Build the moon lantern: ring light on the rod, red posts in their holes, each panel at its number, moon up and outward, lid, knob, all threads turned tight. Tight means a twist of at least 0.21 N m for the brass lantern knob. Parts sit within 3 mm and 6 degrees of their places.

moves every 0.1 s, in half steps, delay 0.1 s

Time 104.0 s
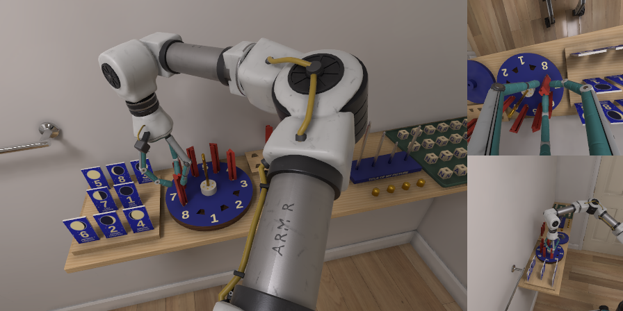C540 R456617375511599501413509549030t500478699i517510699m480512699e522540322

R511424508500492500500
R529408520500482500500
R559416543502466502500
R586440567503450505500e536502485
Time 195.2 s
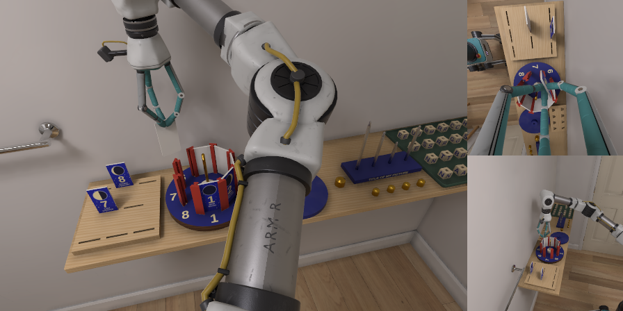C540 R454586392497600504534497594000t500494698i507504699m496501698e513544327

R518526514502456498500
R507524504
hold
hold
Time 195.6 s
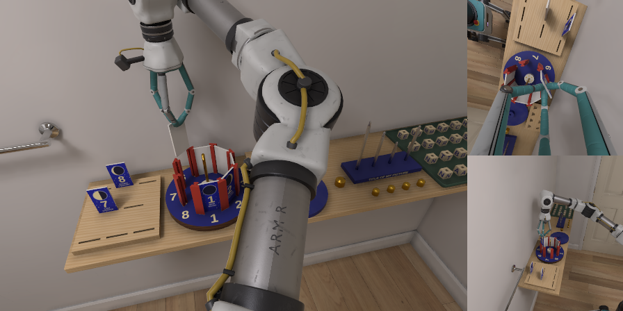C540 R458590396496600505502495600000t500494698i507504699m496501698e515546327

hold
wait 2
R497498495500498500500
R497500493
hold
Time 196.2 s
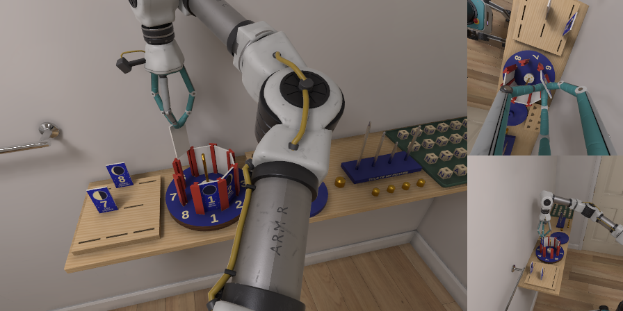C540 R459590396496600505501495600000t500494698i507504699m496501698e516547327

R499502496
hold
R498504498
hold
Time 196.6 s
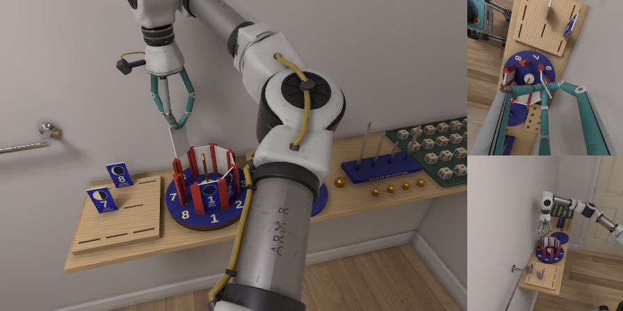C540 R458591396496600505500495600000t500494698i507504699m496501698e516547327

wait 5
R499496496
hold
hold
R499512496
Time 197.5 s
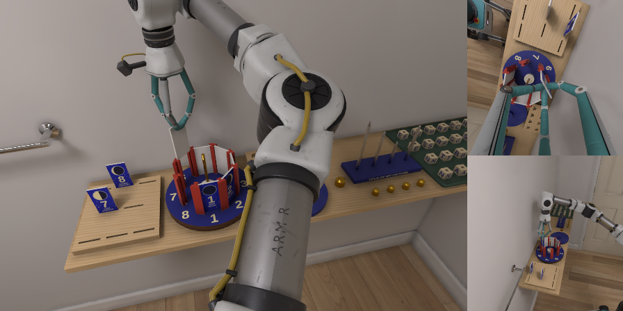C540 R459591396496600505501495600000t500494698i507504699m496501698e516547327

R499532496
R499552496
R498564498e516528503
R498570498
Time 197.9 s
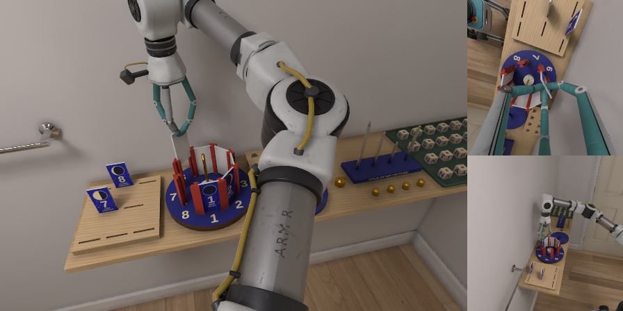C540 R459597395497600505500495600000t500494698i507504699m496501698e518549327

R499572496
R499570496
R499564496
R498550498
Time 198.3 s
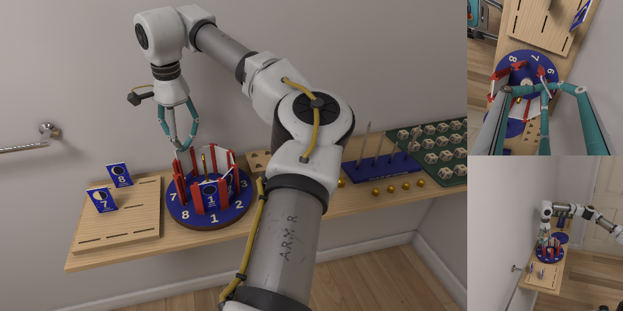C540 R458610395497600505500495600000t500494698i507504699m496501698e521554328

R498534498
R498518498
hold
hold
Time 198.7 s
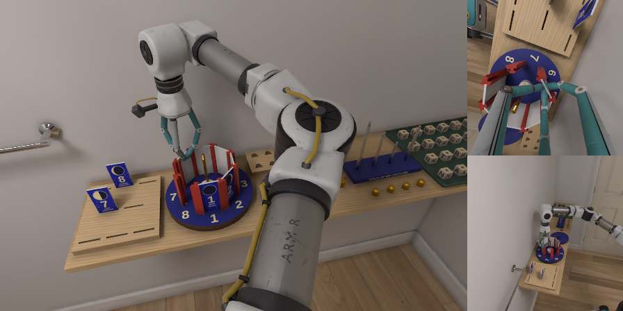C540 R459616395496600505501495600000t500494698i507504699m496501698e522558328

hold
R499498496t500513495i480488491m518491491
R499500496t500504498i493496497m506497497
Rt500499500i501500500m499500500
R498498498t500499500i501500500m499501500
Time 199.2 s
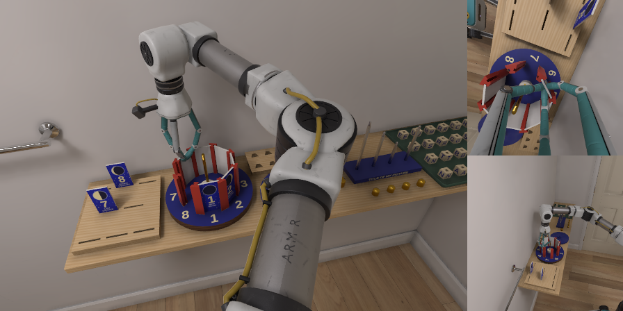C540 R459616395496600505501495600002t500493698i508505700m494501699e522558328

R498492498t500498500i501500500m499501500
R498482498t500498500i501501500m498501500
R496468497t500494500i504502499m494504500
R491454494500498500500t500488501i509505499m488508500
R472446486500496500500t500489501i509505500m489508501
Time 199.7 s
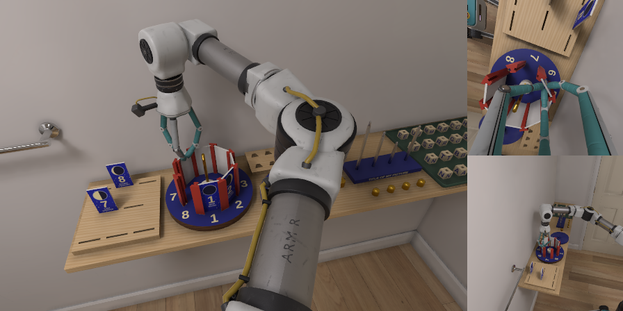C540 R459614395496600505500495600008t500490698i510507700m491503699e522557328

R446446475498494500500t500493501
R412466462498492500500
R384490450498488500500
R368514445498486500500t500499500
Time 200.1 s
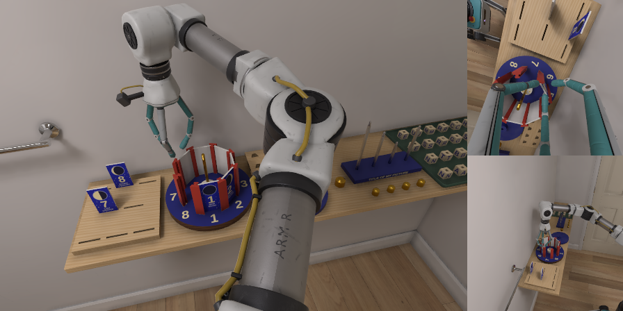C540 R451606392496600504498496600031t500479699i519511700m481511700e517554329

R361522441496486501500e423504519
R359524441496486501500
R361524439496486501500
R371524443498488502500
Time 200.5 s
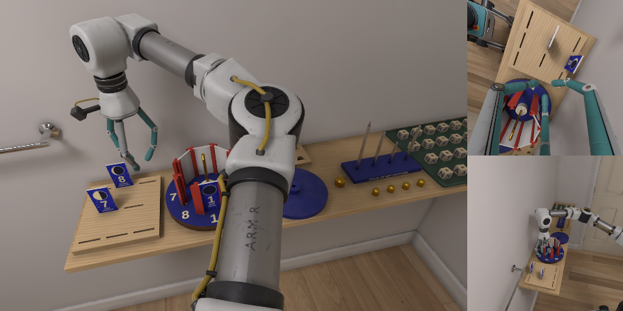C540 R429609383496600502490498599032t500478699i519511700m481511700e504553332

R386522450498488502500
R416520462498492502500
R444518474498494502500
R470514486
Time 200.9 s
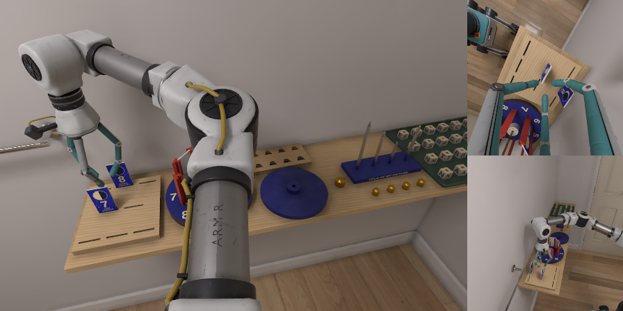C540 R409614375496600500483499598032t500478699i519511700m481511700e490555334

hold
hold
hold
hold
R498508498t500505500i496497500m505498500
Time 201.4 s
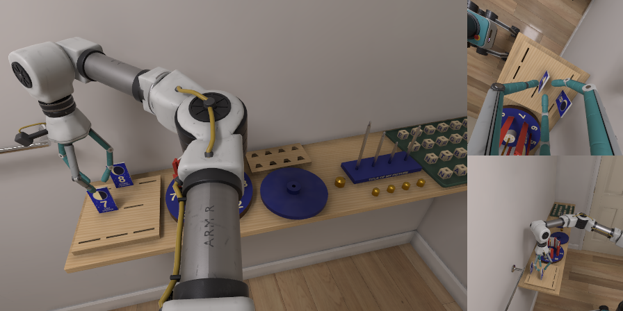C540 R405616374495600499482500598032t500478699i519511700m481511700e488556334

R498520498
R498526498t500505500i496497500m505497500
R500524498t500505500i496497500m505497500
R500516498i496498500m505497500
